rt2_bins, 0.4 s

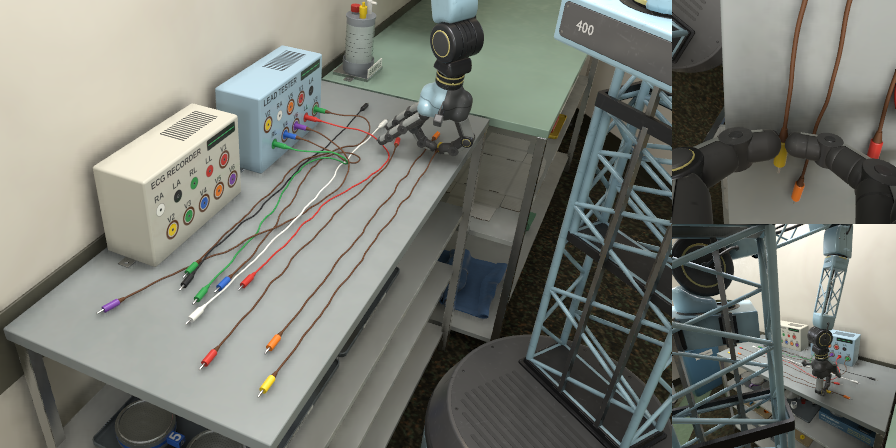R 137 -419 21, -5 -11 -99, 65 -76 5, 3, tips 0 -15 158, 30 124 158, 0 11 160, -30 124 157. Base. Camera 1052 678 790, -42 -70 -57, -87 49 4

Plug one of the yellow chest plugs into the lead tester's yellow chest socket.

0 128 128 128 128 128 128 255 128 128 128 128 129 128 128 128 128 128 127 129 128 128 128
